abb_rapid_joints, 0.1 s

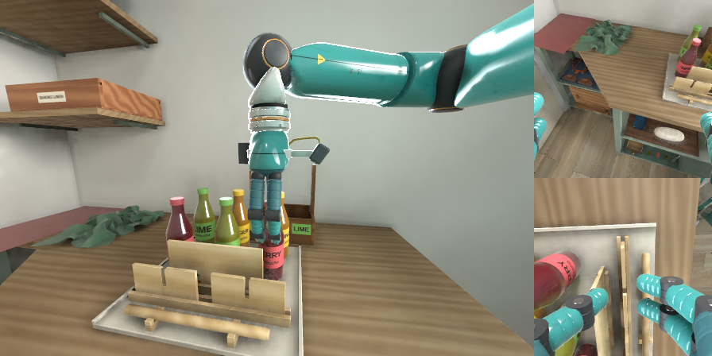R joints 77 71 -62 120 -87 91 113, 385 -226 178, -1 -1 -100, -67 74 0, 23, tips 0 -21 145, 12 19 147, -12 19 147. L joints 22 71 27 131 -91 78 -79, 416 295 374, 70 -45 -56, -55 -83 -3, 126, tips 0 75 145, 12 -74 147, -12 -74 147. Torso joints 486. Base. Head -39 9. Camera 181 -58 301, 77 -61 -16, -62 -78 0
T_ROB_R: MoveAbsJ [77.0,71.3,-61.7,119.7,-86.8,91.0,113.2], vmax, fine, tool0;
T_ROB_R: g_MoveTo 23.5;
T_ROB_R: Set_thumb [0.0,-21.1,145.3];
T_ROB_R: Set_index [11.5,19.4,146.6];
T_ROB_R: Set_middle [-11.5,19.4,146.6];
T_ROB_L: MoveAbsJ [21.6,71.0,26.7,130.5,-91.4,78.1,-78.9], vmax, fine, tool0;
T_ROB_L: g_MoveTo 126.1;
T_ROB_L: Set_thumb [0.0,75.1,145.4];
T_ROB_L: Set_index [11.5,-74.1,146.5];
T_ROB_L: Set_middle [-11.5,-74.1,146.5];
Set_torso [485.7];
Set_base [0.0,0.0,0.0];
Set_head [-38.5,9.3];

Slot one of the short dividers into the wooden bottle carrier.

T_ROB_R: MoveAbsJ [75.3,70.7,-62.6,119.9,-89.1,89.4,113.7], vmax, fine, tool0;
T_ROB_R: g_MoveTo 23.9;
T_ROB_R: Set_thumb [0.0,-21.7,145.1];
T_ROB_R: Set_index [11.5,19.8,146.7];
T_ROB_R: Set_middle [-11.5,19.8,146.7];
T_ROB_L: MoveAbsJ [21.7,71.0,26.7,130.5,-91.4,78.1,-78.9], vmax, fine, tool0;
Set_head [-38.4,9.4];
